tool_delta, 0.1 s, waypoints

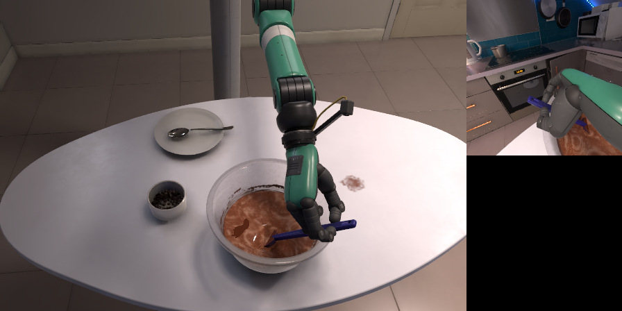R 184 634 414, 51 76 -39, -54 -7 -84, 4, tips 25 40 133, 30 72 136, 9 56 79. Camera 787, 0 72 69, 100 0 0

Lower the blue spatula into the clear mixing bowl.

R490500503501499500496t503517491i500484491m500500501
